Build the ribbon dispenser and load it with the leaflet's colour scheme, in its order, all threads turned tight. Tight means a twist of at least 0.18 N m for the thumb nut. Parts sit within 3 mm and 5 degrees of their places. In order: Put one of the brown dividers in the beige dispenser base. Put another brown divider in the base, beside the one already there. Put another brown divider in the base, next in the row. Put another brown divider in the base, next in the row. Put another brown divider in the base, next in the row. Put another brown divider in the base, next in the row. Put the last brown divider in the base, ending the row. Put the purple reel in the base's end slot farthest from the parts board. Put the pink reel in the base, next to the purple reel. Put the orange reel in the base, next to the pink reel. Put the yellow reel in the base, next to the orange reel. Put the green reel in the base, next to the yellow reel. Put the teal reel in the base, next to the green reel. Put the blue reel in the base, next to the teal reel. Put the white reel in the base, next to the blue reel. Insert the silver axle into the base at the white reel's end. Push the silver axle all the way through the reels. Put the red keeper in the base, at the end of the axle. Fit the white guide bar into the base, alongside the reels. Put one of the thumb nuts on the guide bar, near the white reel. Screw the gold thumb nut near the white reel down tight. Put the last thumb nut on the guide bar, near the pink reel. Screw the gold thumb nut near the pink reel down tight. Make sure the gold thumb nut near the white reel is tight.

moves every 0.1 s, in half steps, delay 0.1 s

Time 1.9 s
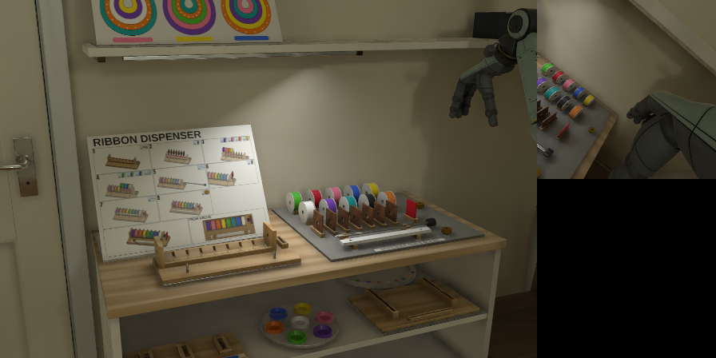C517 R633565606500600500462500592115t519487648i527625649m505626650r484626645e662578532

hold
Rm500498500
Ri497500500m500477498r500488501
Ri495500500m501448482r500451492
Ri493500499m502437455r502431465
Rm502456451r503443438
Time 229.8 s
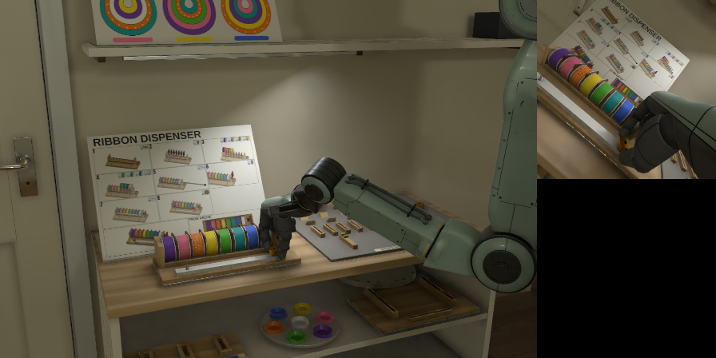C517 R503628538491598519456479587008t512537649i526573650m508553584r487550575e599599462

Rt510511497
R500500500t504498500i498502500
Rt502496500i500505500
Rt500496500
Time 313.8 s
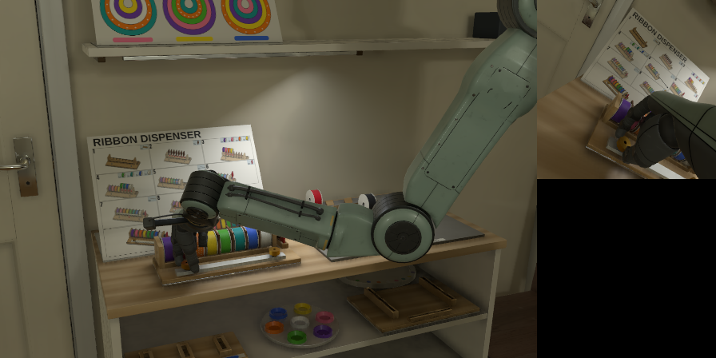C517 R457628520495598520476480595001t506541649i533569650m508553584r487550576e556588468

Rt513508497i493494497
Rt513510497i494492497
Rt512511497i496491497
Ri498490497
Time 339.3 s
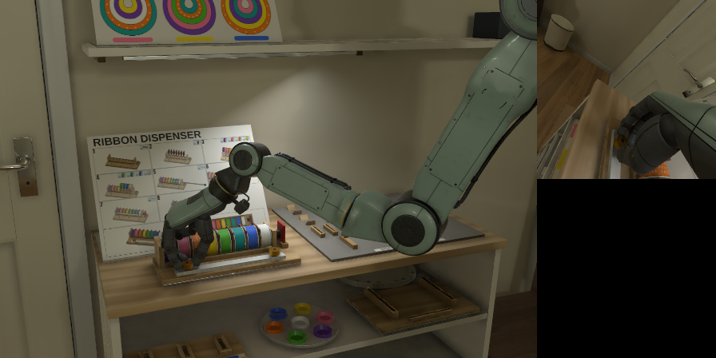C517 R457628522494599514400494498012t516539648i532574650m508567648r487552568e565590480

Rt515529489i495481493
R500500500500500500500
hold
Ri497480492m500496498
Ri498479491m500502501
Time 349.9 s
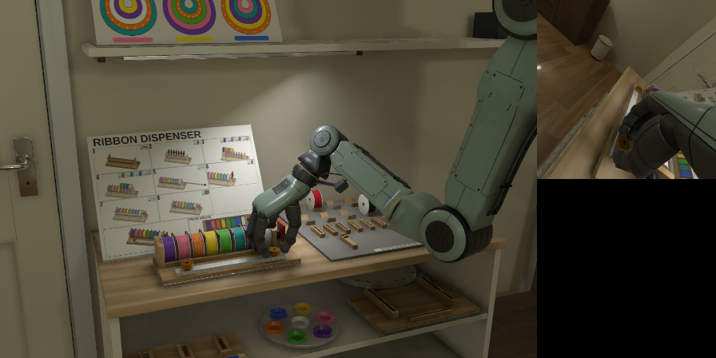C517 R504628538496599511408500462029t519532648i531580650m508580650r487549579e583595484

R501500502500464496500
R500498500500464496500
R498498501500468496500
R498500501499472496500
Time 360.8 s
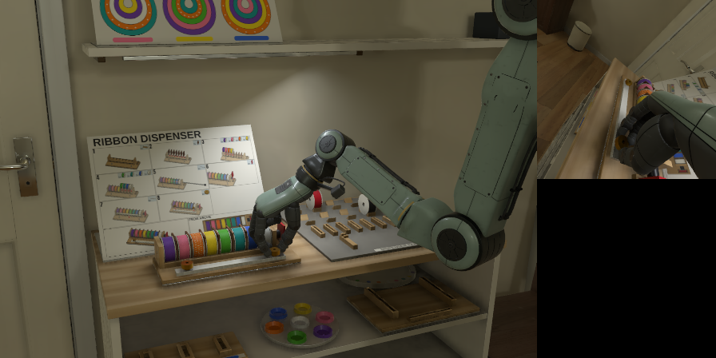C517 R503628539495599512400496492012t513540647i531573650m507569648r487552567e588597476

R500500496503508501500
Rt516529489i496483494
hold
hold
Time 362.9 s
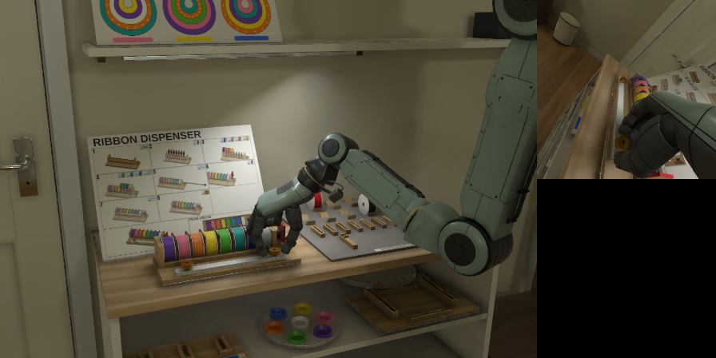C517 R504628539494599514400495499029t518532648i531580650m508580650r487550575e590598473

hold
hold
R501484497
R502468495499502498500
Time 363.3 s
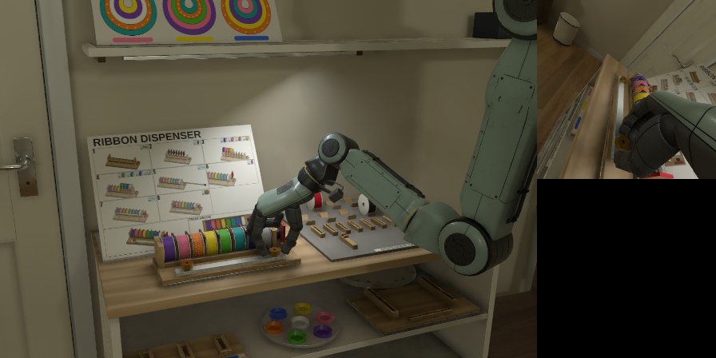C517 R504628539494599514400495499029t519532648i530580650m508580650r487548580e590598473

R510460494498506501500
R522458491495512504500t501498500i500502500m500502500
R540458487495524508500t501494500i500506500m500506500
R552456484493532509500t500491500i500509500m500509500
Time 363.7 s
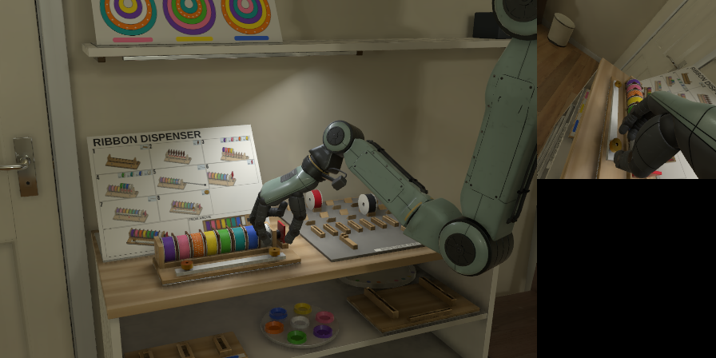C517 R506619537494599513400493504029t519532648i530580650m508580650r487548580e591598473

R557454480491534510500t500490500i500510500m500510500
R557454480493534509500t500490500i500510500m500510500
R554458484493532509500t500489500i500511500m500510500
R548464486493528509500t500491500i500508500m500508500
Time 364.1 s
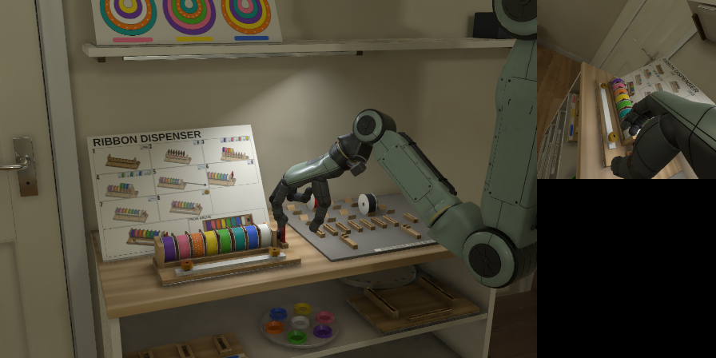C517 R518609533488599510405486529053t519520648i530592650m508592650r487548580e599599463

R534474489496520506500i500505500
R521484494497512503500
R509492496498506501500
R502498499
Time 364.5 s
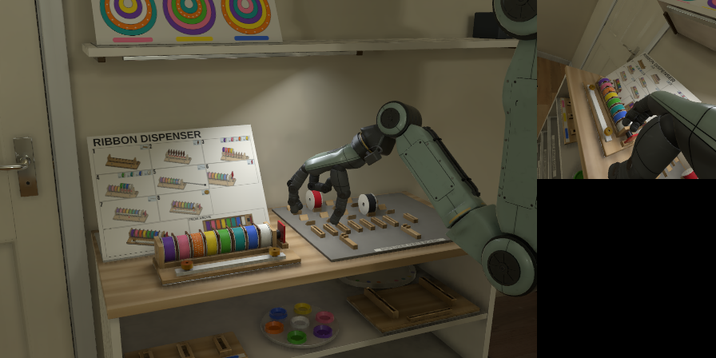C517 R526603530484598508412482545069t519512648i531600650m508600650r487548580e603599456

hold
hold
hold
hold
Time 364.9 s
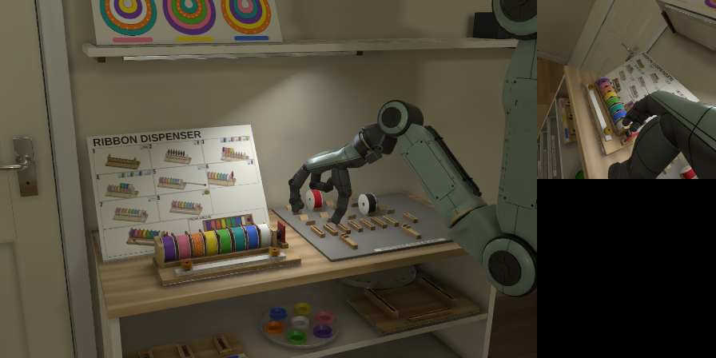C517 R526602530484598508413482545070t519512648i531600650m508600650r487548580e603599457

hold
hold
hold
hold
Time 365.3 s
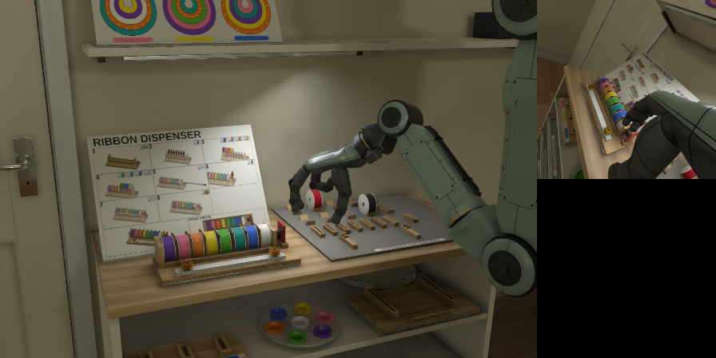C517 R526603530484598508413482545070t519512648i531600650m508600650r487548580e603599457

hold
hold
hold
hold
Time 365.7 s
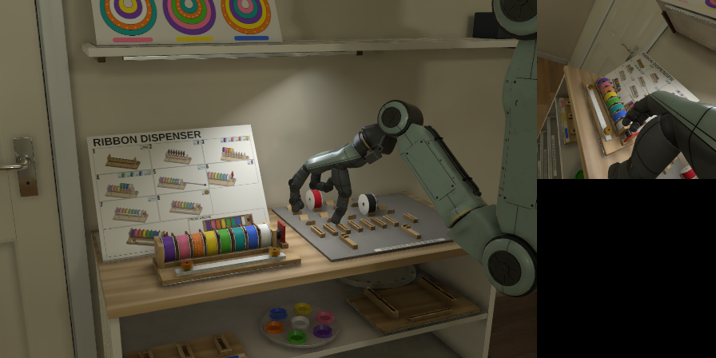C517 R526603530484598508413482545070t519512648i531600650m508600650r487548580e603599457

done
